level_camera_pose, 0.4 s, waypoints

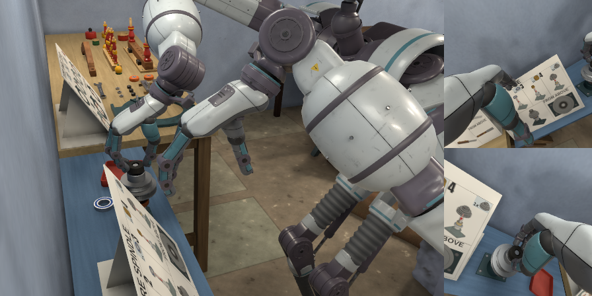R -190 507 836, -1 100 2, -97 -1 -25, 30, tips 19 32 153, 34 83 154, 8 82 153. L -9 369 577, 0 100 0, 92 0 39, 119, tips 22 14 152, 30 -130 154, 6 -130 154. Base. Camera 703, 2 48 88, 100 -4 0
R452627459499600502403499475030t500500500i500500500m500500500 L498592394500600500592500539119t500500500i500500500m500500500 B500500500

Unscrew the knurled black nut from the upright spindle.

R452627459500600501442501419016t506524493i498491497m501494498 L497593394500600500592500539119
